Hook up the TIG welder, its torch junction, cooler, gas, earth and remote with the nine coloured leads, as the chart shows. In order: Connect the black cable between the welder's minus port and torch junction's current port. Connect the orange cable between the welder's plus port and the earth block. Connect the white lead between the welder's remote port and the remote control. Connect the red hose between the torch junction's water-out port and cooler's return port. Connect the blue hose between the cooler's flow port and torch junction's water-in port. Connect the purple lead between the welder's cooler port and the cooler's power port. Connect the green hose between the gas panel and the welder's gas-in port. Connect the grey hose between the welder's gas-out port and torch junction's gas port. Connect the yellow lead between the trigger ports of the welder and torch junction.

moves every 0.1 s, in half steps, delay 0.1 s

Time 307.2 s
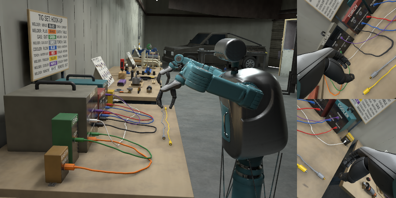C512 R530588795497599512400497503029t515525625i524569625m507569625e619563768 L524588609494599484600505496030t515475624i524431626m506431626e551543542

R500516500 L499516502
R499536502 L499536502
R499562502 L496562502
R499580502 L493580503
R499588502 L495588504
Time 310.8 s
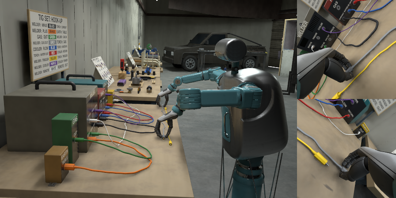C512 R529629790497599513400496504019t515529625i524563626m507565625e622564768 L522629615495599484600505497015t515469624i524439626m506439625e545566550

Rt501506500i500494500m500495501 Lt501500500i500502499m500501500
Rt501501499i500499499m500495500 Lt501492497i499505498m500502498
Rm500495500 Lt502484495i498507497m499505497
Rt501511497i499494498m500497498 Lt502479492i498510496m499508496
Rt502518495i498491498m499495497 Lt502481493
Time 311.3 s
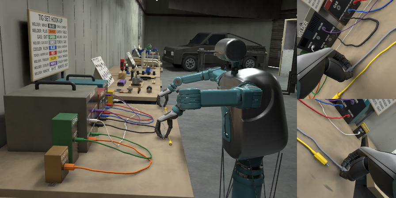C512 R529629790497599513400496504013t515531625i524559625m507559626e621564768 L522629615495599484600505497011t515467624i524442626m506440625e545566550

Rt503524492i498489497m499493496 Lm500509496
Ri498489496m499492496 Li498511496
R500494500 L500494500
R500482500 L501482503
R500470500 L501472503
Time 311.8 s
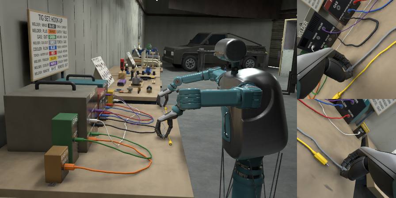C512 R529629790497599513400496504010t514533624i525558626m506560625e622564768 L522629615495599484600505497011t515467624i524442625m507440625e545566550

R499470497 L501470503
R499478497 L499478502
L500490500
hold
hold
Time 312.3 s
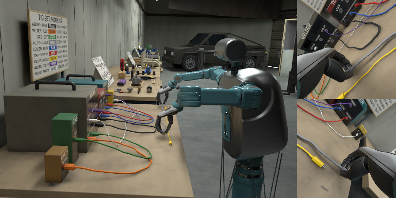C512 R529624790497599513400496504010t514533624i525558626m506560625e623562768 L522623615495599484600505496011t515467624i525442625m507440625e545563550

hold
R500484500 L499484502
R499464497 L499466504
R499440494 L501442506e503460502
R500422493 L500424507
R501408491 L500406510
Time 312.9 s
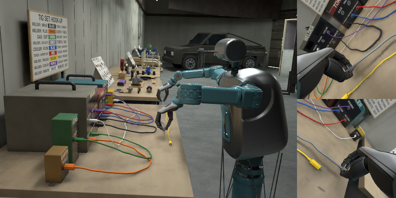C512 R529617790497599513400496504010t514533624i525558626m506560625e624561768 L522617616495599484600505496011t515467624i525442625m507440625e545559550

R500400490 L500400510
R500396490 L500398510
R500398490 L500398510e515438510
R498408492 L500406510
R500420493 L500418510t503482494
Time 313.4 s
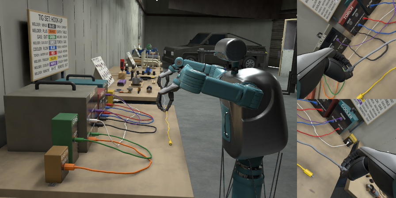C512 R529590787496599513400496504010t514533624i525558626m506560625e623560768 L522590618495599484600505497011t515467624i525442625m507440625e548544552

R499442494 L498444506e519450504
R498464496500502500500 L501464503
R501482498 L502480501
hold
hold
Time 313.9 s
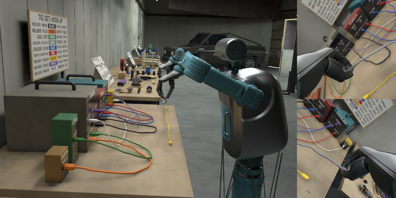C512 R529576786496599512400496505010t514533624i525558626m506560625e615564768 L523577620495599484600505497011t515467624i525442625m507441625e551534553

hold
hold
B501500500
B508501500
B521502500
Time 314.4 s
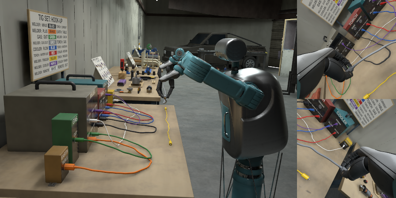C512 R529576786496599513400496505010t514533624i525558626m506560625e615564768 L522576620495599484600505497011t515467624i524442625m507441625e551534553

B535504500
R493504500 B546505499
B554505499
B557505500
B557506500
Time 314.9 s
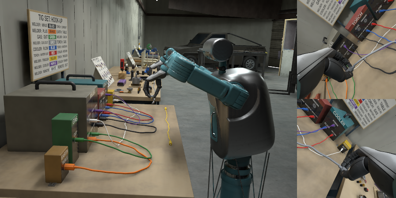C512 R509576785496599513400496505010t514533624i525558626m506560625e595564767 L502576619495599484600505496011t515467624i524442625m507441625e530534552

B552505499
B544504499
B533503500
Rt503521493i497488496m500491496 B520502500
hold
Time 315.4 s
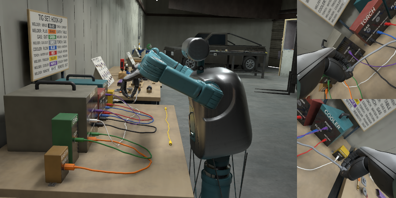C512 R481577783497599513400496505010t514533624i525558626m506560625e568564765 L474577618495599484600504496011t515467624i524442625m507441625e503534551

hold
hold
hold
hold
hold
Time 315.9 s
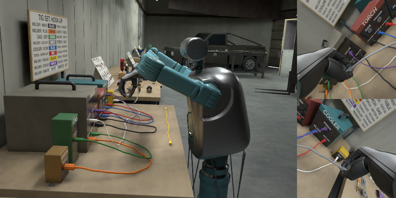C512 R480577783497599513400496505010t514533625i524558626m507560625e567564765 L473577617495599484600505496011t515467624i524442625m507441625e502534551

hold
hold
hold
hold
R499500497
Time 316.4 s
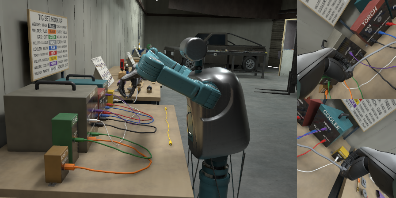C512 R480577783497599513400496505010t514533625i524558626m507560625e567564765 L473577617495599484600505496011t515467624i524442625m507441625e502534551

R497500483500494500500 L499500497500506500500
R495498465500488500500 L498498496502512501500
R493496439500478500500 L496498492503520502500
R492496417501472498500 L495496489503528502500
R487498402501466498500 L495498487503532502500
